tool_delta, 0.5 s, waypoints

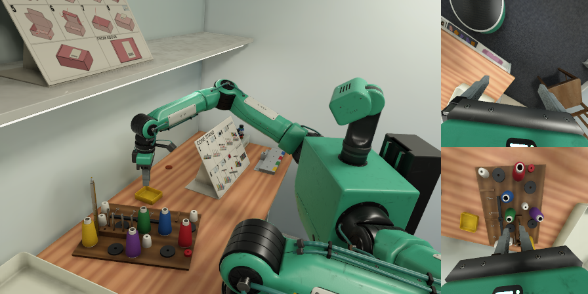R -215 620 969, 0 100 0, 6 0 -100, 22. L 64 496 295, 0 100 0, 6 0 -100, 110. Base. Camera 881, 4 43 90, 100 -8 0

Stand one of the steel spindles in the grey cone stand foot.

R455510617500499500500 L500500500 B500500500
